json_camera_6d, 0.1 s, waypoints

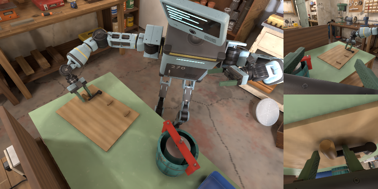R -355 20 1084, 53 79 30, 58 -60 55, 50. L 346 -81 784, -99 11 -5, -10 -55 83, 110. Base. Camera 1714, 5 -65 -75
{"right": {"position": [-0.355, 0.020, 1.084], "rotation": [-0.621, 0.114, 0.775, 0.582, -0.596, 0.554], "gripper": 0.050}, "left": {"position": [0.346, -0.081, 0.784], "rotation": [-0.068, -0.825, -0.561, -0.103, -0.553, 0.827], "gripper": 0.110}, "base": [0.000, 0.000, 0.000]}

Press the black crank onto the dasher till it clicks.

{"right": {"position": [-0.354, 0.020, 1.084], "rotation": [-0.624, 0.123, 0.772, 0.577, -0.593, 0.562], "gripper": 0.010}, "left": {"position": [0.346, -0.081, 0.784], "rotation": [-0.068, -0.825, -0.561, -0.103, -0.553, 0.827], "gripper": 0.110}, "base": [0.000, 0.000, 0.000]}
